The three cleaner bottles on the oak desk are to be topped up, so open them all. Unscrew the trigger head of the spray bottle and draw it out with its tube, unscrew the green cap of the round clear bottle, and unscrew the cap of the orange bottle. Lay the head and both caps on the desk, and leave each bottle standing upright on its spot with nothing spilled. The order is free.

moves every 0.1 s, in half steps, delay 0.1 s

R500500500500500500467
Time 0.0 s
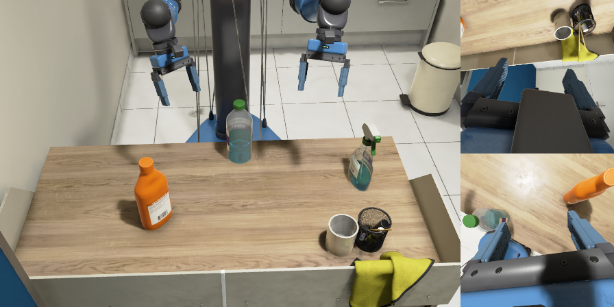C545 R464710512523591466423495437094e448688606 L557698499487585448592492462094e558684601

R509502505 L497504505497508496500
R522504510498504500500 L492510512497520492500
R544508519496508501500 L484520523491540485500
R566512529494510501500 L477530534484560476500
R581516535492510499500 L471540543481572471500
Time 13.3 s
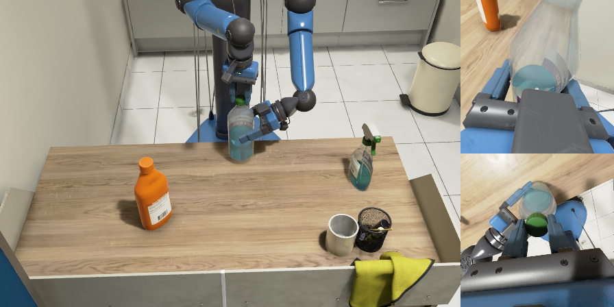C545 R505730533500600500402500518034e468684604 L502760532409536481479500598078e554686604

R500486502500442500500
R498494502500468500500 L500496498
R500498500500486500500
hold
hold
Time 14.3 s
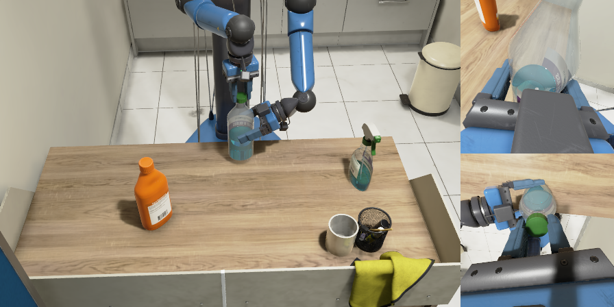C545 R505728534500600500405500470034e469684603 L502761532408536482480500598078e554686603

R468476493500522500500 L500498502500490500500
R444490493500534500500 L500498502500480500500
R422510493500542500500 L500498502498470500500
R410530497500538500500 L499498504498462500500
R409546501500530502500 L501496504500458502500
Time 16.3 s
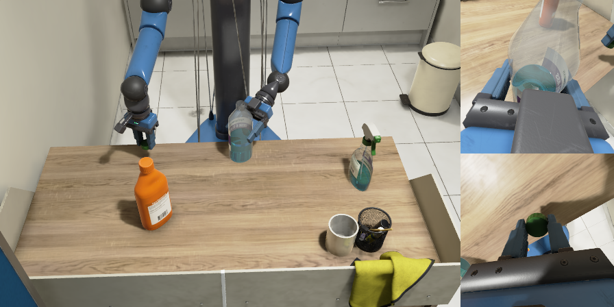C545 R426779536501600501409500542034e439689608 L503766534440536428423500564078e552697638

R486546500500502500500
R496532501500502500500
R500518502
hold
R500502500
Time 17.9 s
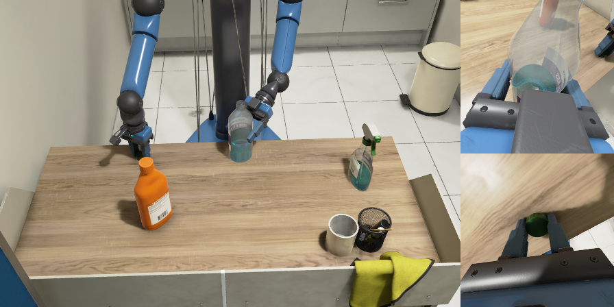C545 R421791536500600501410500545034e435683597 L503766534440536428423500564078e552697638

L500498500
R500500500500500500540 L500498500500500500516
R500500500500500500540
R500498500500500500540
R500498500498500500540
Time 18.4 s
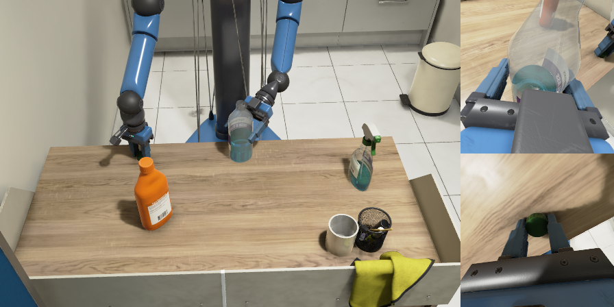C545 R421791536500600501410500545037e435682597 L503766534440536428423500564094e552697638

R500500500500500500540
R500500502500500500535
hold
hold
L500500500
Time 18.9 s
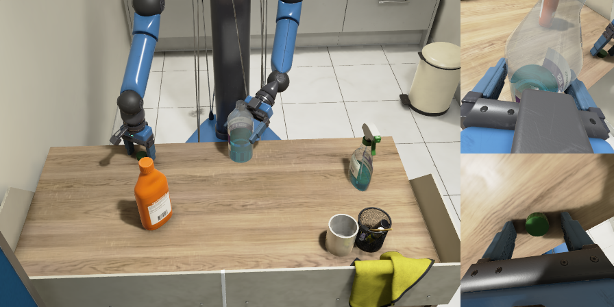C545 R421791536500600500410500545079e435683598 L503766534440536428423500564094e552697638

hold
hold
R500494500 L505500505
R500482500 L511498516
R500468500 L524494532
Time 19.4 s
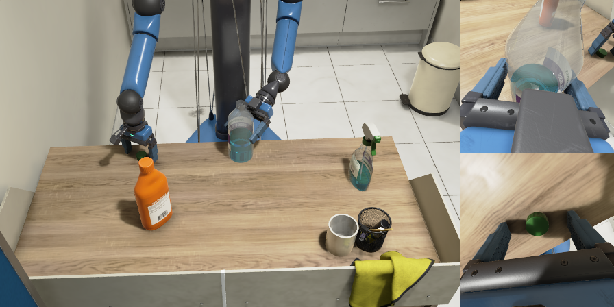C545 R421790536500600500410500545094e435683599 L504766535440536428423500564094e552697639

R500458502 L536490547
R500460502 L542482554498502498500
R500472502 L539470550498504498500
R500486500 L524452534495508495500
L506430513488514490500
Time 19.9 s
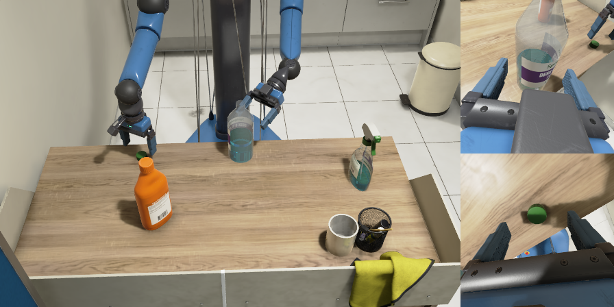C545 R421781536500600500410500545094e437688607 L513761547439536429425502566094e555697654

R502500498500506500500 L489414494484522487500
R506496497498514500500 L477406482481530481500
R515486493494532501500 L469402475476536476500
R526474487490554502500 L465402471471540472500
R534466484486572502500 L460406470469544471500
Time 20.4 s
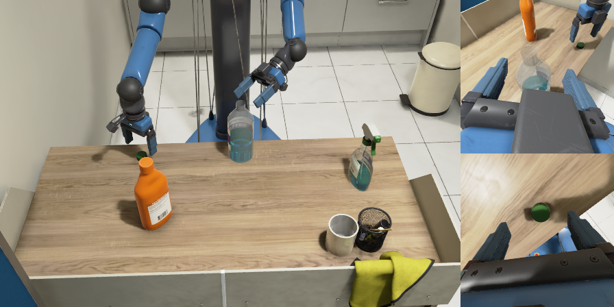C545 R424779535499600497420501561094e438689609 L508736544428536440447528580094e554697658

R535460482484582503500 L458410467466548467500
R535456480480588501500 L456416465465550463500
R534456476478588500500 L455422463463550462500
R534456474475586498500 L455428459463552460500
R531452470473584496500 L455434459463552460500
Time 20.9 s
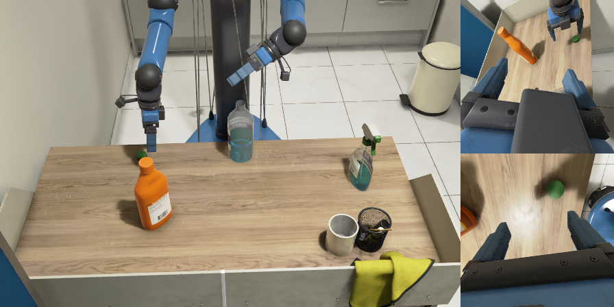C545 R433767529489598483487516598094e444693617 L496713534419546463502565576094e553697638

R529450469470582493500 L455440459463550460500
R529446467468578491500 L455446459462548458500
R528444463466576490500 L456448455462548456500
R528444459461576486500 L456452455464546455500
R527442455459572485500 L457456452466542457500
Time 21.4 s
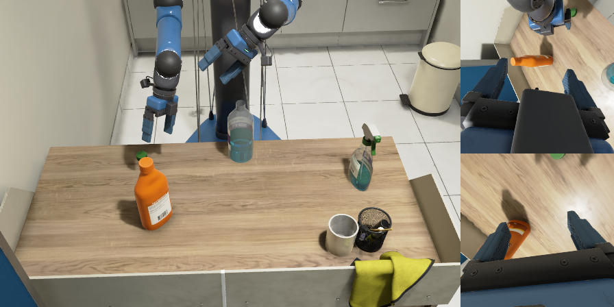C545 R441752520476591466558541571094e448693619 L484697522429568479559573535094e545688609

R527438453459570483500 L457458450466540455500
R525436453456566481500 L457458450468538455500
R525434453454562477500 L457458450468536455500
R524430451451560476500 L459458448470532454500
R526428451449558474500 L458458446472530454500
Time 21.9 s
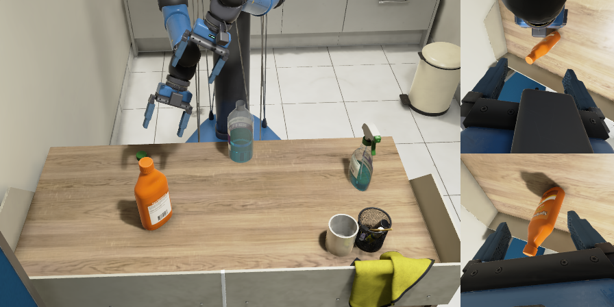C545 R448735506464578449590543502094e452692615 L472686508455586477589543487094e529672589

R525428453449552472500 L461460450475524458500
R525428455448548470500 L469468459478518465500
R522436462453540473500 L479478471484512476500
R518450473464530480500 L489488486492506489500
R511468484478518488500 L497494494497502496500
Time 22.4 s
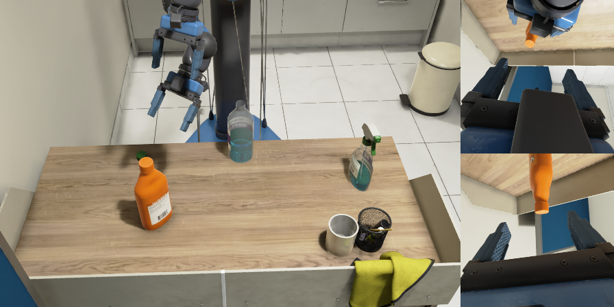C545 R454716494455561435585508449094e457689609 L463678497479591466593508464094e514655581

R505484493489508494500
hold
hold
hold
hold
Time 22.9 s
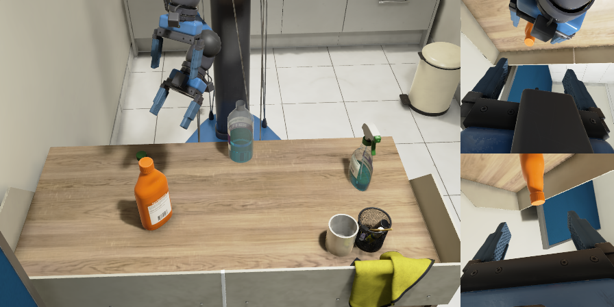C545 R456713493454558433582500443094e458688608 L463677497479591465593507464094e514654581

hold
R500500500
hold
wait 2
R500504500 L500502500
R500514500e500514500 L500512500e500514500
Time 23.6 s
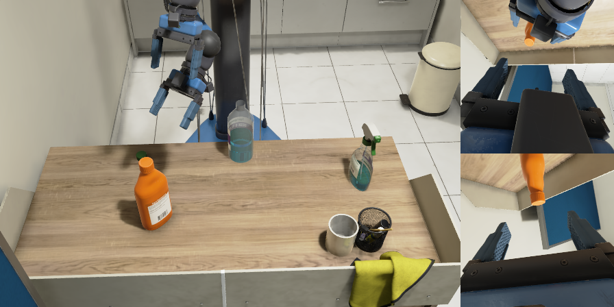C545 R455713493454558433582500443094e458688608 L463677497479591465593508464094e514654581

R500526500e500530500 L500526500e500530500
R500538500e500542502 L500540500e500542500
R500548500e498544502 L500548500e500546502
R500554500e498544502 L500554500e501548504
R500546500e500542502 L500546500e500544502
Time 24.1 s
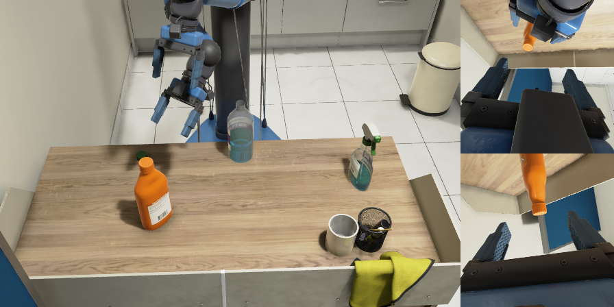C545 R455722493454558433582500443094e458696608 L463686497479591465593508464094e514662581

R500542502e500542502 L500542502e500544502
R500540502e500542502 L500540502e500542502
R500540502e500540500 L500538502e500542500
R500538500e500540500 L500536500e500540500
R500538500e500542500 L500540500e500540500
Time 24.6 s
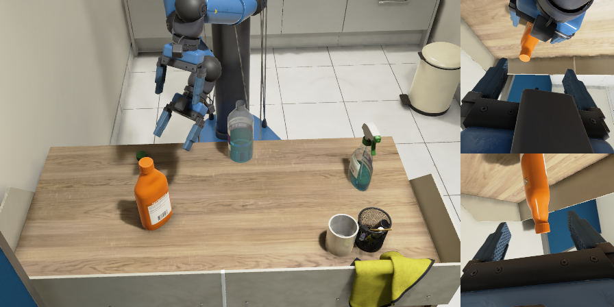C545 R455734493454558433582500443094e458708608 L463699497479591465593508464094e514674581

R500540500e500542500 L500542500e500542500
R500540500e500542500 L500540500e500542500
R500538500e500542500 L500536500e500540500
R500530500e500542500 L500530500e498538498
R500518500e500530500 L500518502e498528498
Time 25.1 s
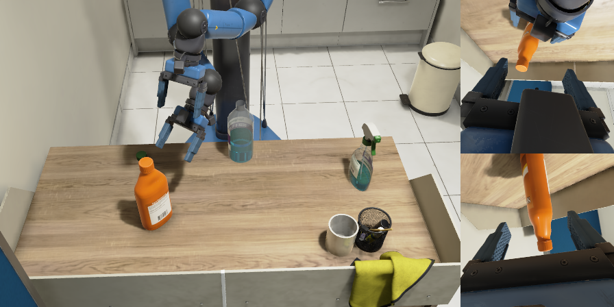C545 R455746492454558433582500443094e458719608 L463710497479591465593508464094e514685581

L500506502
hold
R500500502
hold
hold
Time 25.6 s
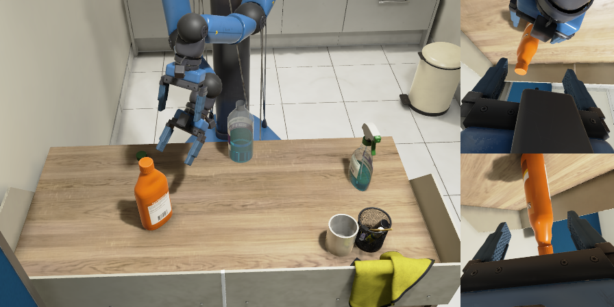C545 R455748492454558433582500443094e458723608 L463712497479591465593508464094e513689581

R495510493496498503500 L500502500500500500470
R487520482492496503500
R476534468489494506500 L500500500
R468544455483492509500
R463550449482492511500
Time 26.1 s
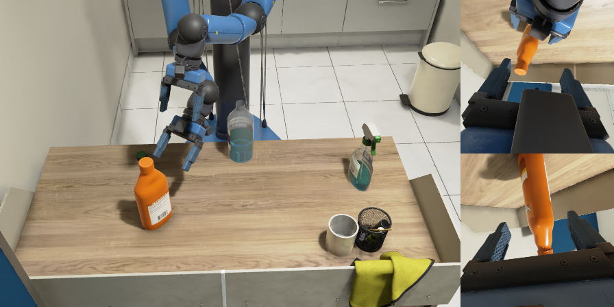C545 R452752488454553429584500445094e457723607 L463712497479591465593508464077e514689581

R465548449482492511500
R470540452485492509500
R474530456490494504500
R477518459
R480510465
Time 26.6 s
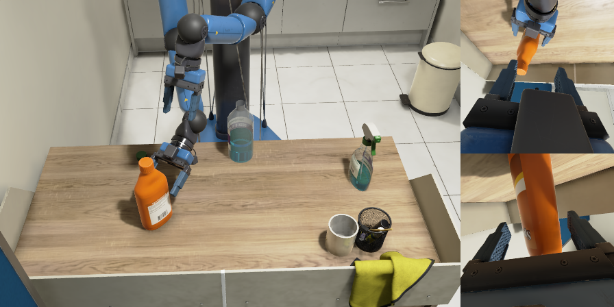C545 R442765474455538419587499451094e455716595 L463712497479591465593508464064e514689581

R483504470
R488504480
R494502489
hold
hold
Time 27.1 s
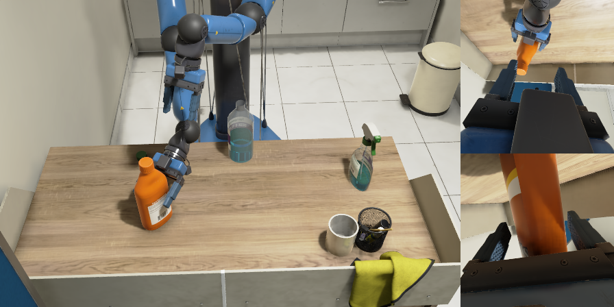C545 R439766468455538419587499451094e455711588 L463712497479591465593508464064e514689581

hold
hold
R500500500500500502493
hold
hold
hold
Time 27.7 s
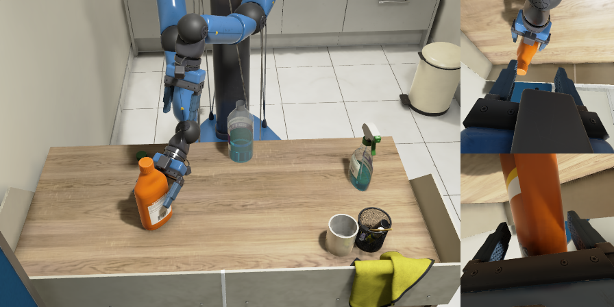C545 R439766468455538419587500451094e455711587 L463712497479591465593508464064e514689581

R500498500
hold
R500500500500500500493
hold
R500498500500500500493
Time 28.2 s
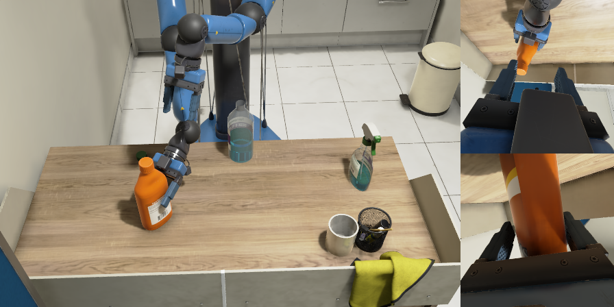C545 R439766468455538419587500451080e455711587 L463712497479591465593508464064e514689581

hold
R500500502500500500493
hold
R498500500500500498493
hold
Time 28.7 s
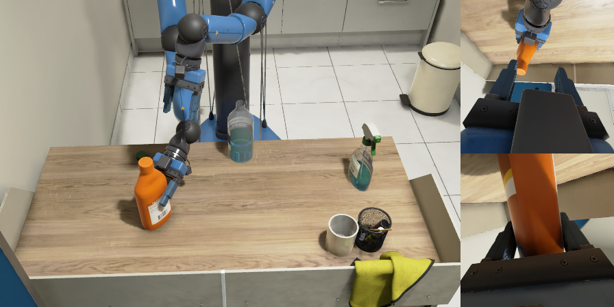C545 R439766468455538419587500451065e455711587 L463712497479591465593508464064e514689581

R500500500500500500493
hold
R498500500500500500493
R498500500500500498504
hold
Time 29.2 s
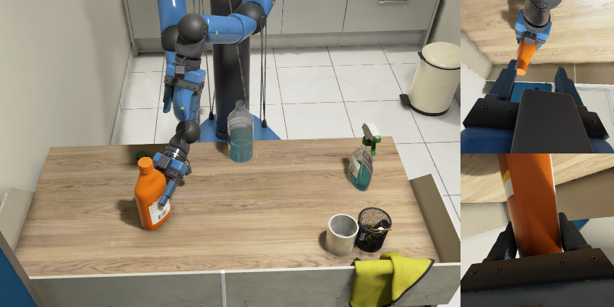C545 R439766468455538419587500452064e455711588 L463712497479591465593508464064e514689581

R500500500500500500500
hold
hold
hold
hold
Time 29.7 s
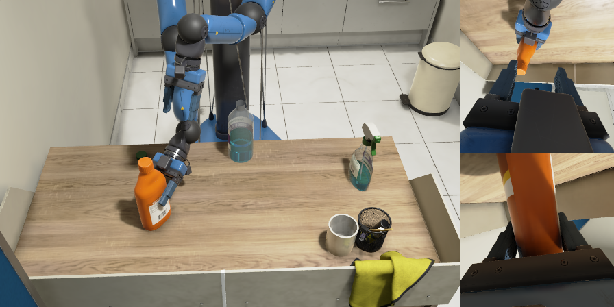C545 R439766468455538419587500451064e455711588 L463712497479591465593508464064e514689581

R498492498 L490502514504502497500
R498484502 L479504530511506492500
R500472514498494500500 L464506551520510486500
R505464532496488503500 L453506571526512483500
R508472559498482502500 L447508582527514481500
